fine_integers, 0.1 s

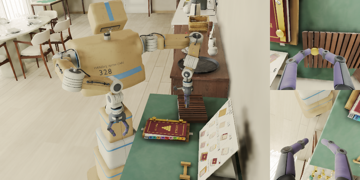R 331 -102 136, 0 0 -100, 39 92 0, 36, tips 0 -27 146, 0 26 147. L 252 414 110, 0 1 -100, -88 48 0, 19, tips 0 17 146, 0 -18 146. Base. Camera 1366 -468 1007, -79 37 -48, 45 89 -6
33068,-10225,13555,-6301,-30742,65,3594,0,-2665,14606,0,2589,14655,25220,41437,11013,-16067,26950,73,1863,0,1737,14586,0,-1786,14615,0,0,0

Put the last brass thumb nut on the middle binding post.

33084,-10254,13567,-6298,-30740,32,3592,0,-2733,14607,0,2667,14651,26380,35912,11127,-16456,26816,5,412,0,677,14196,0,-223,14024,3,0,-4
